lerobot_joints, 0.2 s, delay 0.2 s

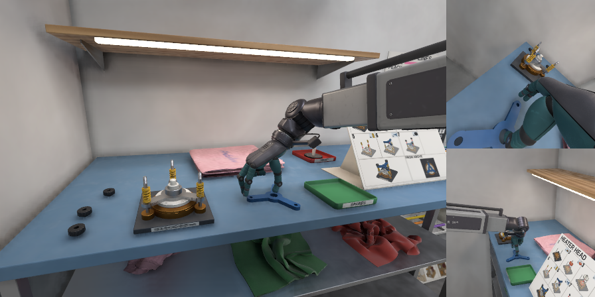R joints -12 77 83 38 -74 -90, 568 222 32, 0 0 -100, -4 100 0, 74, tips 15 3 122, 24 92 122, 6 92 123, -9 32 78, -18 32 70. Torso joints 715. Base. Camera 72 425 291, 95 -18 -26, -18 -98 2
{"j1.pos": -11.6, "j2.pos": 77.4, "j3.pos": 82.7, "j4.pos": 38.1, "j5.pos": -74.3, "j6.pos": -90.3, "grip.pos": 80, "thumb_x.pos": 14.9, "thumb_y.pos": 3.1, "thumb_z.pos": 122.2, "index_x.pos": 23.6, "index_y.pos": 92.1, "index_z.pos": 122.1, "middle_x.pos": 6.2, "middle_y.pos": 92.2, "middle_z.pos": 123.0, "ring_x.pos": -8.7, "ring_y.pos": 31.6, "ring_z.pos": 78.2, "little_x.pos": -18.3, "little_y.pos": 32.0, "little_z.pos": 70.3, "t1.pos": 714.8, "forward.pos": 0.0, "left.pos": 0.0, "turn_left.pos": 0.0}

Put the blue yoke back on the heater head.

{"j1.pos": -11.7, "j2.pos": 76.9, "j3.pos": 84.7, "j4.pos": 38.1, "j5.pos": -73.7, "j6.pos": -90.5, "grip.pos": 79, "thumb_x.pos": 14.9, "thumb_y.pos": 3.0, "thumb_z.pos": 122.1, "index_x.pos": 23.6, "index_y.pos": 91.8, "index_z.pos": 122.2, "middle_x.pos": 6.4, "middle_y.pos": 91.6, "middle_z.pos": 123.0, "ring_x.pos": -8.7, "ring_y.pos": 31.5, "ring_z.pos": 77.7, "little_x.pos": -17.8, "little_y.pos": 32.5, "little_z.pos": 70.2, "t1.pos": 714.8, "forward.pos": 0.0, "left.pos": 0.0, "turn_left.pos": 0.0}
